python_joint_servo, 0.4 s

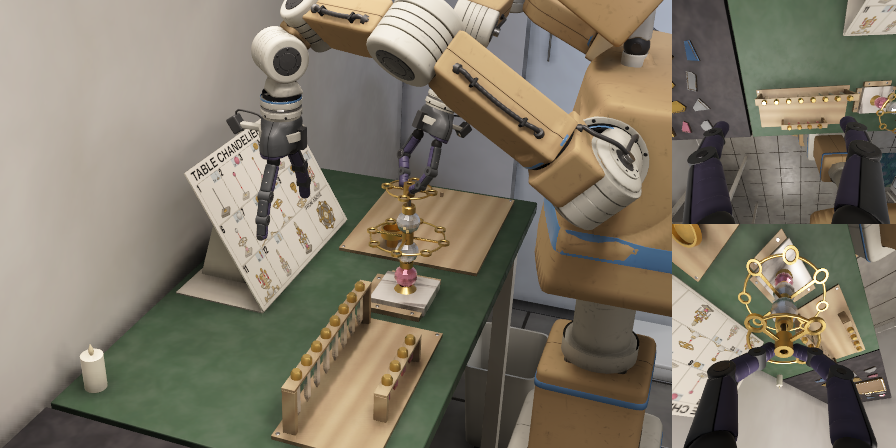R joints 112 26 -103 120 -60 -1 46, 382 -87 235, 25 32 -91, -77 63 2, 15, tips 0 -16 145, 0 15 145. L joints 133 16 -135 73 -74 48 -133, 461 278 334, 0 0 -100, 0 -100 0, 126, tips 0 75 146, 0 -74 147. Torso joints 597. Base. Camera -74 1383 934, 34 -82 -45, -93 -38 0
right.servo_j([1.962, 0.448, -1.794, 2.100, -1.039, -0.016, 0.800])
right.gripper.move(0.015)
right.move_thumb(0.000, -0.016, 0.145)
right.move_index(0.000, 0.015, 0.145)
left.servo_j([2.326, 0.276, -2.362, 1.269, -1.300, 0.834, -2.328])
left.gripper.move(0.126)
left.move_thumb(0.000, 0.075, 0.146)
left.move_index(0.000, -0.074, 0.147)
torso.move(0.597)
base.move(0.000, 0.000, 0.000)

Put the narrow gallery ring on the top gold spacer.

right.servo_j([1.913, 0.444, -1.817, 2.100, -1.021, -0.074, 0.782])
right.gripper.move(0.000)
right.move_thumb(0.000, -0.011, 0.143)
right.move_index(0.000, 0.006, 0.142)
